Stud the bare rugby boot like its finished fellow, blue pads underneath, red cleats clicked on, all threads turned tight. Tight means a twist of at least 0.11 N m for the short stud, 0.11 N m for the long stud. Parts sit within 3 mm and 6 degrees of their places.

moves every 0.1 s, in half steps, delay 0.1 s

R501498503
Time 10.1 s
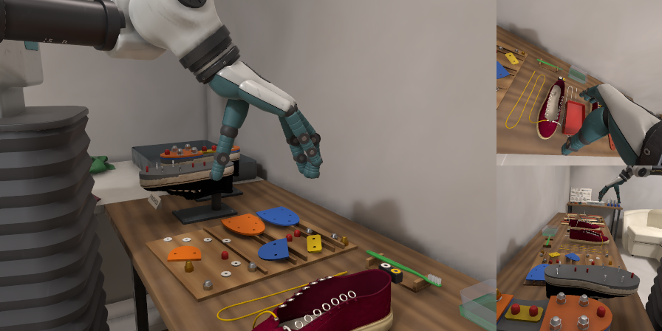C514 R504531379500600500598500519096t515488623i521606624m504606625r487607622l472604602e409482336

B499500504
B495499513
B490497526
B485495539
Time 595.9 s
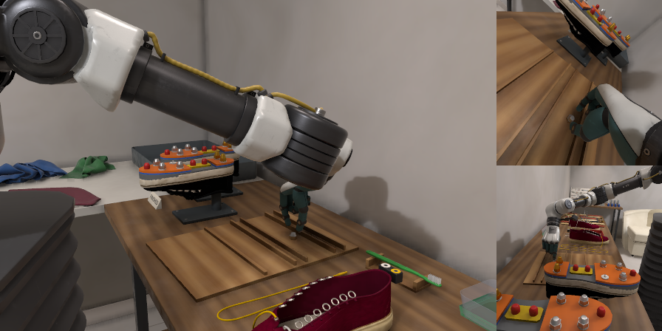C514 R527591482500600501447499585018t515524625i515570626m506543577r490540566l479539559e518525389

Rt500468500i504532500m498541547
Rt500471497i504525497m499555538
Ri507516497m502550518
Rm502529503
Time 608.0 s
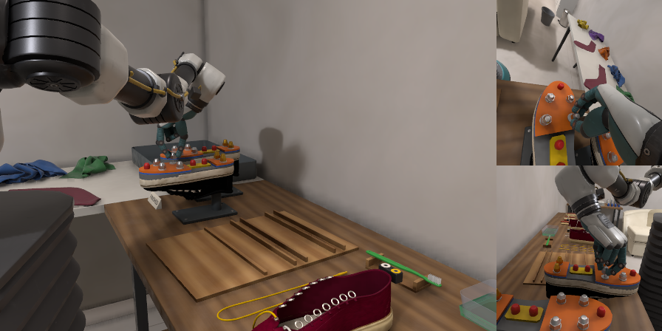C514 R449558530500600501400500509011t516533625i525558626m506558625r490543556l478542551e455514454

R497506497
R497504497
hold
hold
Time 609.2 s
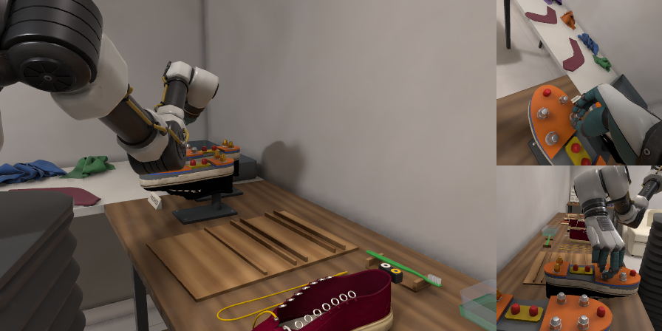C514 R449560529500600500429500570010t514534624i524559626m506558625r490543556l478542551e456540441

R499496497500534500500
hold
hold
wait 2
R499498497
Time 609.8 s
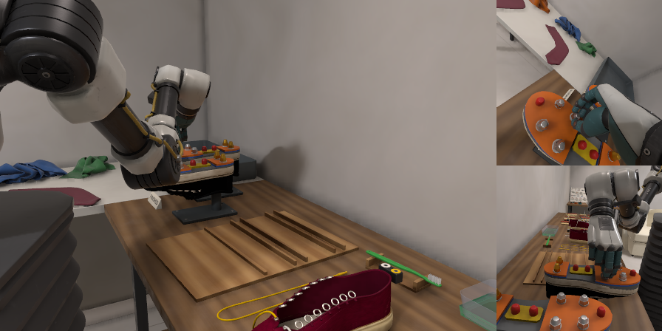C514 R449560529499600500440500580010t514534625i524559626m506558625r490543556l478542551e454542440

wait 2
Rt503509498i499493498m500497499
Rt500499500i500499500m500499500
Rt500498500i500502500m500502500
Rt500496500i499504500m500504500
Rt500495500i500507500m500507500r500499502l500500501
R498496499t501496500i499507499m500507500r500497503l501497503
Rt501498500i500503499m501503500r500498506l500499503
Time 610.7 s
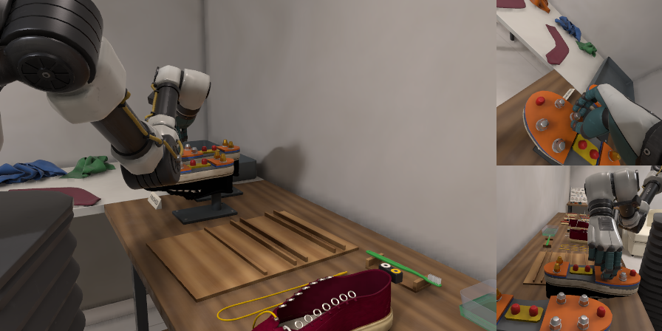C514 R449560529500600500440500580020t514529625i524565626m506564625r490542557l478542552e454542440

Rr500499504l501498505
R496496501i500499500
R492496504i500499500r500500502l501499504
R482496504r500500502
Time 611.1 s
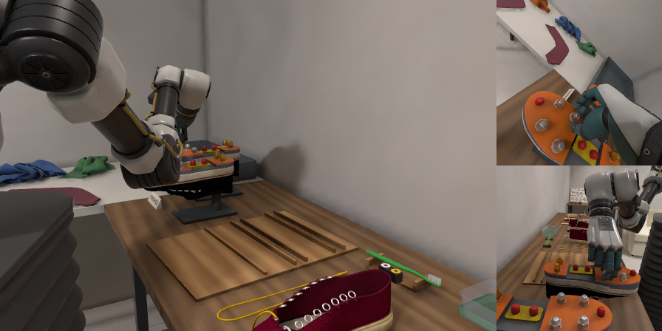C514 R449560530500600500440500580023t515528625i524566625m506565625r490541561l478539557e454542440

R470496500r500500502
R465496502r500500502l500500501
R468496512t502505499r500500502
R480494525r500500502
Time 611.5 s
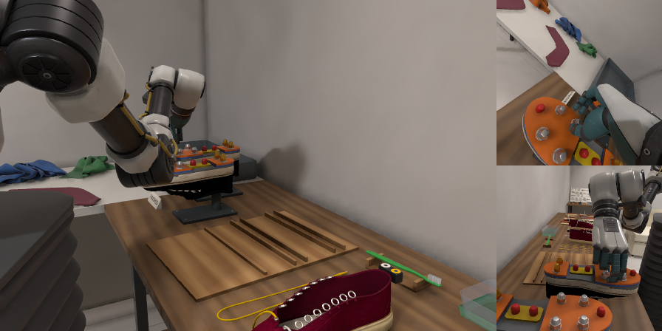C514 R444560531500600500440500580027t515523625i524566625m507565625r490541564l479539559e449541441

R497494531t500508498
R514494526
R529496515t496504499
R532498499t498500500
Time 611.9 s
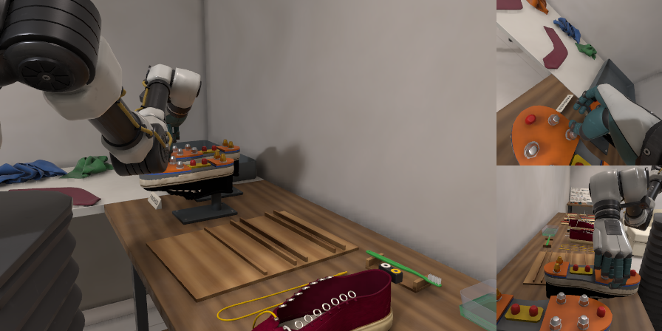C514 R444560536500600500440500580020t516531624i524566625m507565625r490541566l478539559e450536445

R526498482t499497501
R513498469
R498498463t499492502
R483500466t501491502
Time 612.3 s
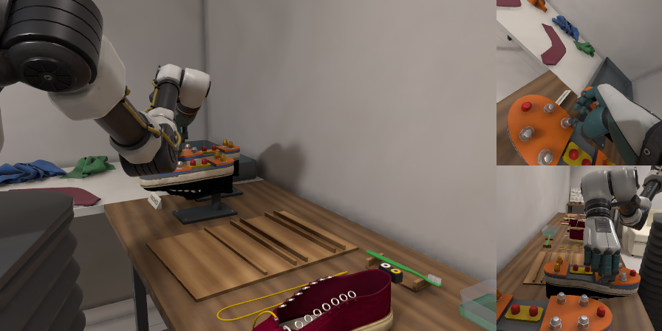C514 R449559534500600501440499580017t513534623i524566625m507565625r490541566l478539559e453539442

R468500476t503492502
R462500495t505496501
R464498512t505500500
R478496524t503503500
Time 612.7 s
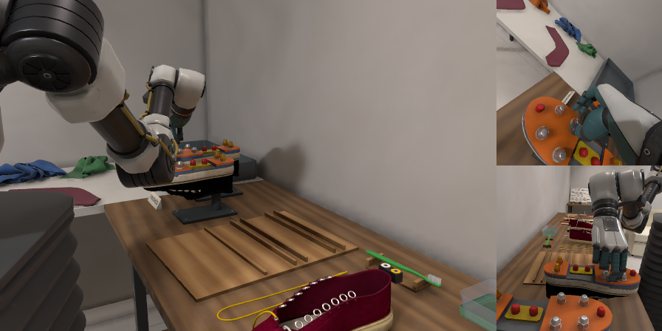C514 R444560531500600500440500580029t515522625i524566625m507565625r490541566l478539559e449541441

R497494531t501506499
R516494527t499506499
R529496515t496505499
R535498498t494503500
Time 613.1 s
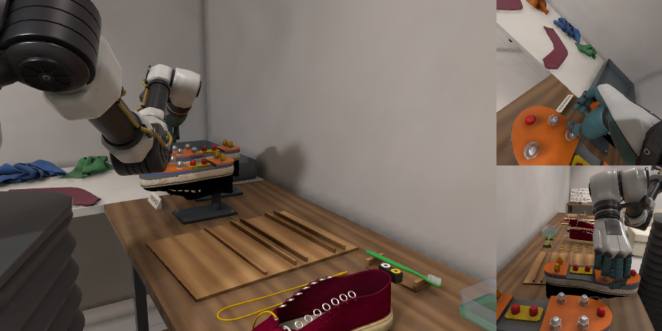C514 R443559536499600500440500580024t521527625i524566625m507565625r490541566l478539559e448537444

R530498481t494499500
R518500468t494495501
R501498462t496492501
R483500466t499492502
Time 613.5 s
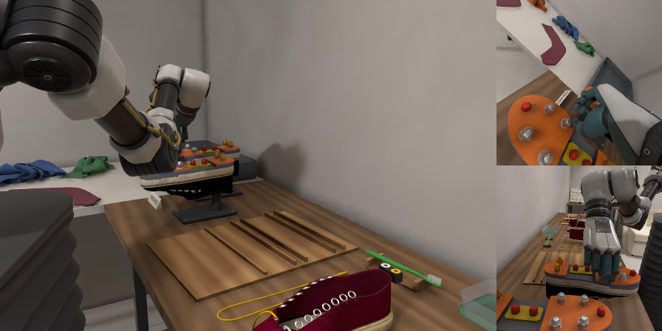C514 R449559534500600500440499580017t512534623i524566625m507565625r490541566l478539559e453540442

R468500478t502492502
R462498495t505495501
R466498511t507499500
R478496524t507504500
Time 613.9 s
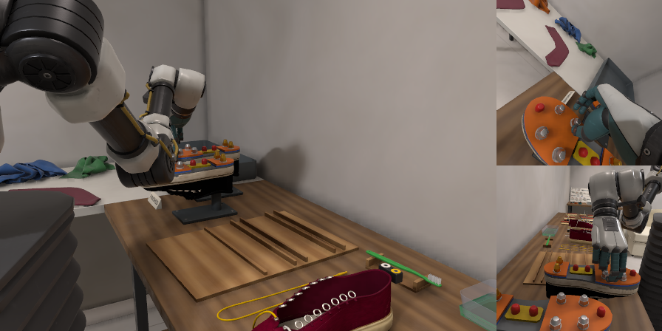C514 R444559531500600500440500580030t511520625i524566625m507565625r490541566l478539559e449541441

R495496530t504508499
R511496527t501511499
R527496518t496510498
R535496502t493507499
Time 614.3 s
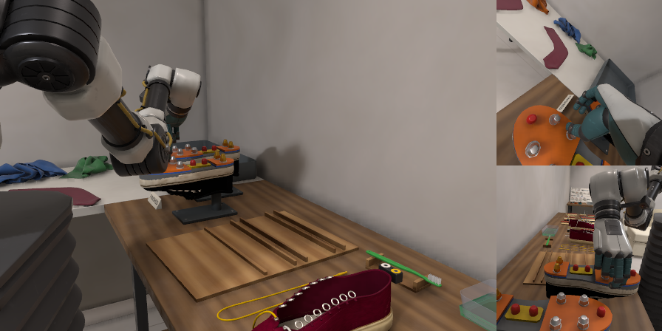C514 R443560536499600499440500580023t523528625i524566625m507565625r490541566l478539559e449536445

R532496482t492502499
R518500468t494498501
R503500463t495493502
R484500469t498490502
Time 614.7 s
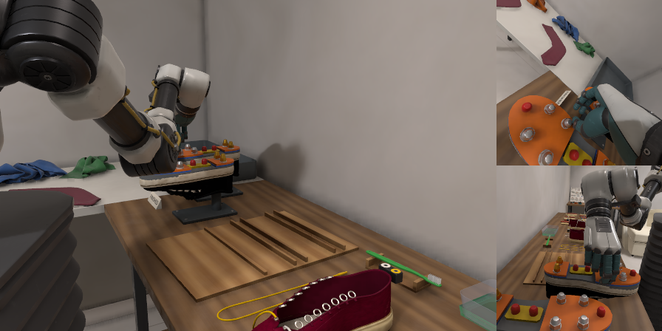C514 R449559534500600500440499580013t514538622i524566625m507565625r490541566l478539559e453538443

R468500478t502489502
R462500493t506490502
R464500510t509495502
R477500523t509501501
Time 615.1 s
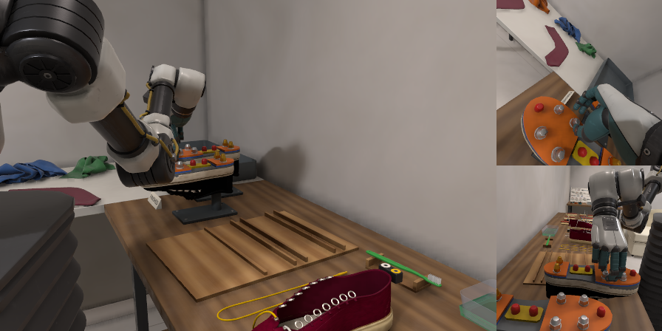C514 R445559531500600500440500580027t508524624i524566625m507565625r490541566l478539559e451542441

R491500531t507506500
R511502527t504510499
R525500518t498511499
R535500502t494509499
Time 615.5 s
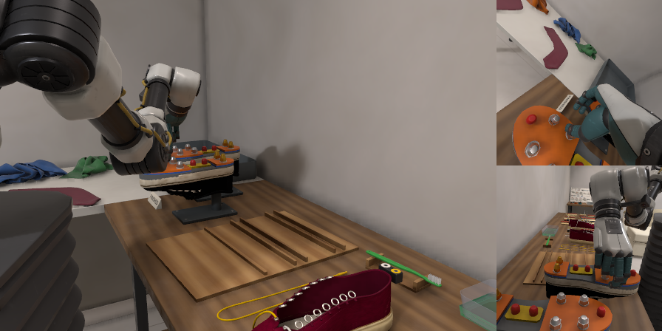C514 R443559535500600499440500580029t523522625i524566625m507565625r490541566l478539559e448537444

R533500484t491504499
R518500468t492499500
R503500463t492493501
R485500465t495488503
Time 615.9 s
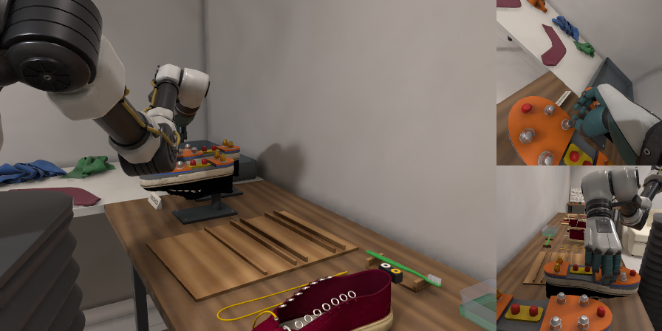C514 R448559534500600501440499580010t514540621i524566625m507565625r490541566l478539559e453540442

R468500476t500485504
R458500491t505486504
R459502508t511491503
R472500524t513499501
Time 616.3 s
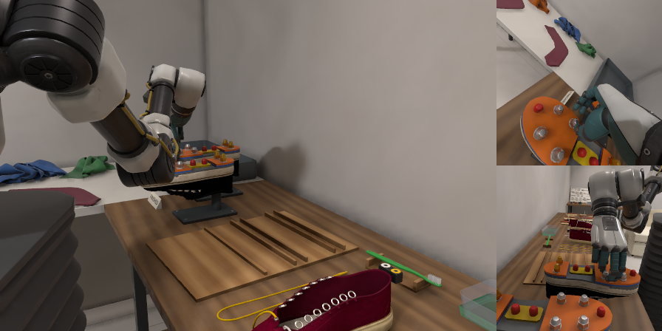C514 R444559531500600500440500580030t506521625i524566625m507565625r490541566l478539559e449541441

R492500533t511506500
R513500530t506509499
R528500517t500510498
R536498500t495508498
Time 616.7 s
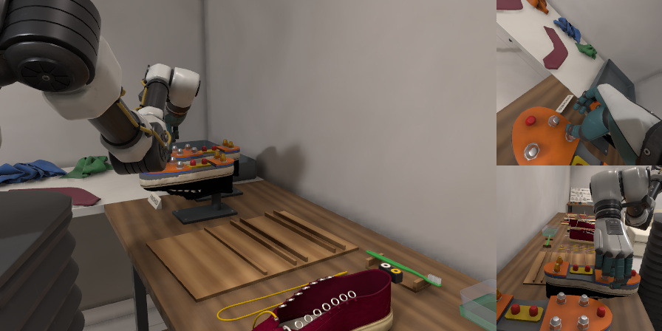C514 R443559537500600499440500580027t524524625i524566625m507565625r490541566l478539559e449535445

R535498481t493505499
R519500466t494500500
R502500460t494495502
R483500464t496489503
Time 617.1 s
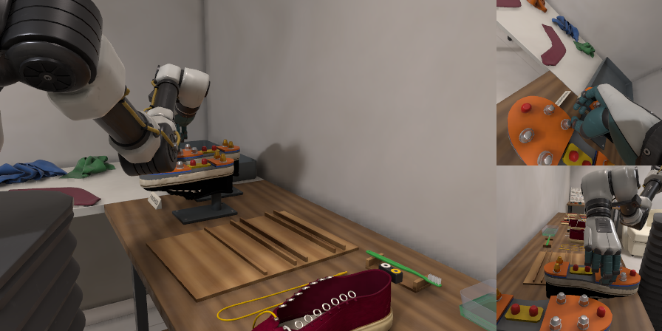C514 R448559535499600500440499580012t517539621i524566625m507565625r490541566l478539559e452538443

R471500475t500483505
R464500487t505479506
R465500502t511478506
R472502513t516479505
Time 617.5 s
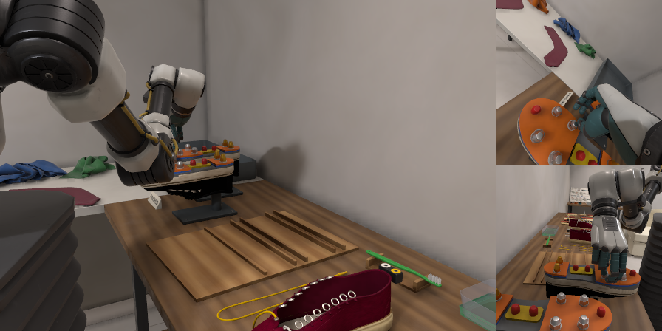C514 R445559532500600501440499580012t502539621i524566625m507565625r490541566l478539559e450541441

R488504521t520482504
R506504519t524487503
R522506510t523492502
R527508495t521496501
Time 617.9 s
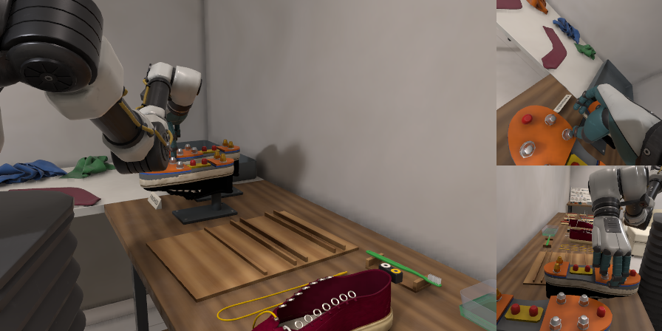C514 R444558537500600501439500580029t508522625i524566625m507565625r490541566l478539559e448536445

R526510475t516497500
R514510462t511495500
R501510456t509490501
R490508458t508484503
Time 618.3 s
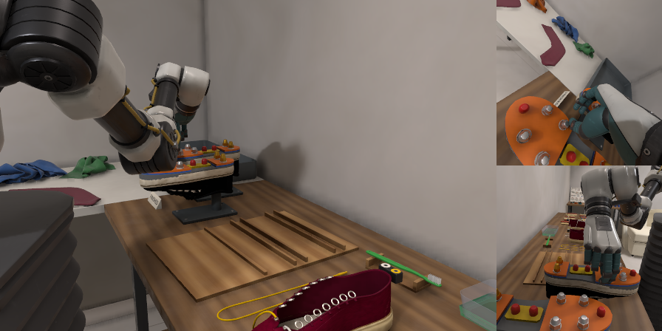C514 R448558536500600501440499580016t520535623i524566625m507565625r490541566l478539559e452537444

Rt509478504
Rt512473505
Rt514470505
Rt516467505
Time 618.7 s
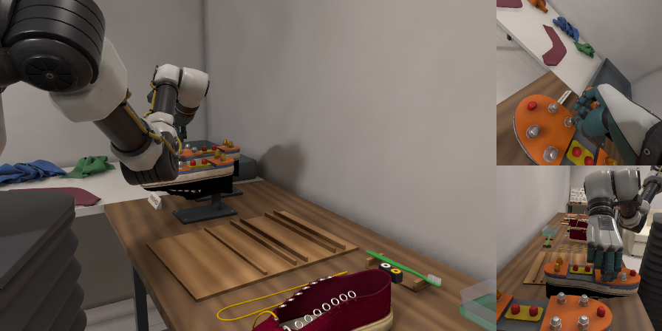C514 R448559533500600502440498580009t512542620i524566625m507565625r490541566l478539559e453541441

R492506480t517465505
R480508478t518464504
R464510481t520465503
R466498507t496505500
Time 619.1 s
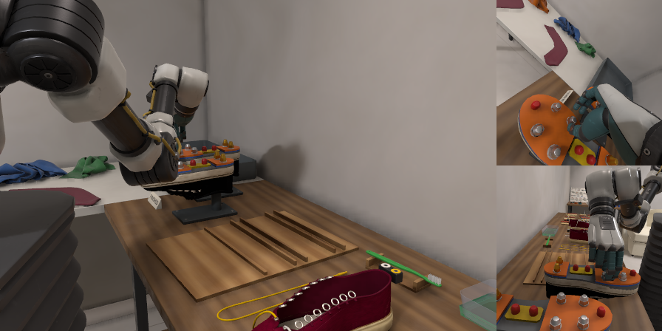C514 R446560530500600500440500580041t527509626i524566625m507565625r490541566l478539559e451542440

R474496525t489519500
R490496533t488522499
R505496532t493513498
R522496521
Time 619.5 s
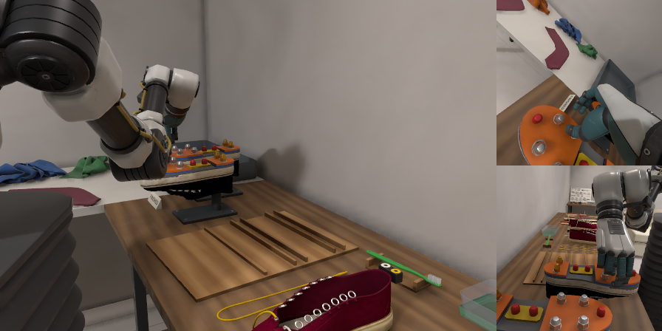C514 R442560535499600500440500580026t519525625i524566625m507565625r490541566l478539559e448537444

R533496508t496503499
R532496488t499501500
R523498472
R507500464t500498501
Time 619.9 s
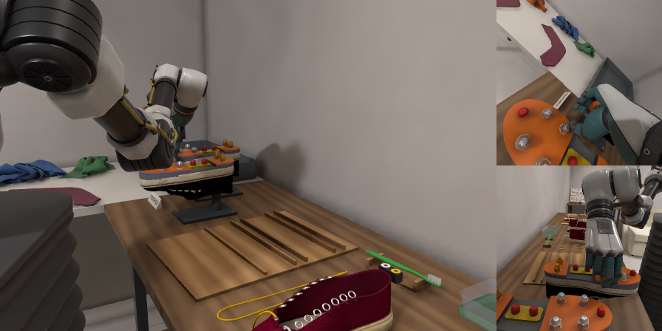C514 R448559536500600500440500580019t514531623i524566625m507565625r490541566l478539559e452537444

R490500462
R472500473t502495501
R461500486t504496501
R462498505t505499500
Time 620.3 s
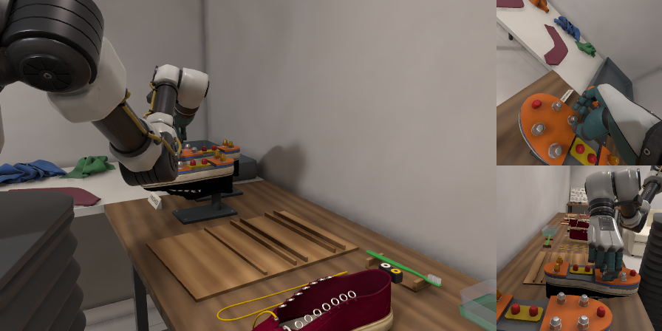C514 R446559530500600500440500580025t512525625i524566625m507565625r490541566l478539559e451542440

R469498521t504502500
R488494532t502502500
R505494532t500502500
R523494519t499502500
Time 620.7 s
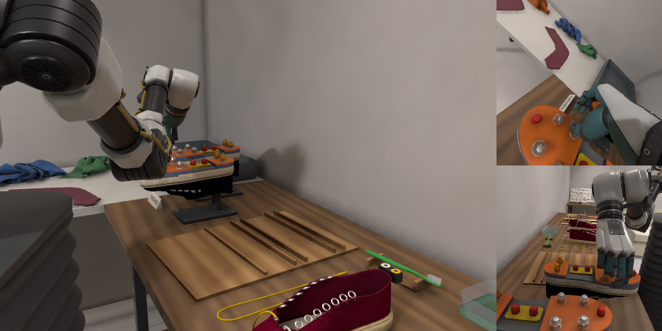C514 R442560535500600500440500580024t518526625i524566625m507565625r490541566l478539559e448537444

R530496505
R530498487t498501500
R522500474
R509502465t498496500
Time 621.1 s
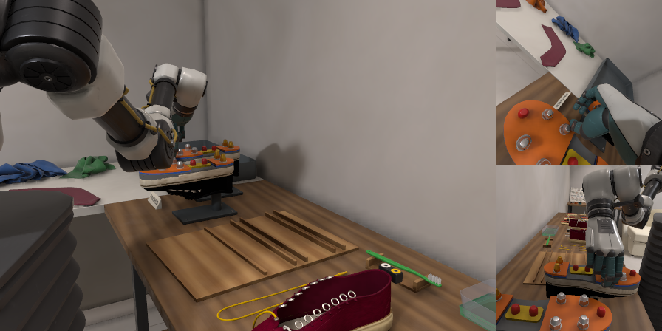C514 R447559536499600500440499580018t515533624i524566625m507565625r490541566l478539559e452537444

R492500463t500493501
R474502471t502491502
R461498486
R460498505t504498501
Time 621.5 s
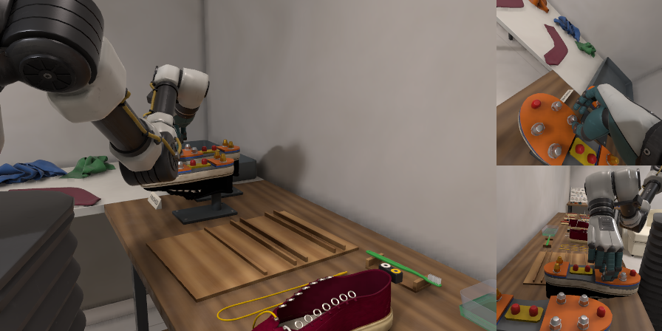C514 R446559530500600500440500580026t512525625i524566625m507565625r490541566l478539559e451542440

R467498520t504502500
R487496529t502503499
R508494531t500503499
R522494521t499503499
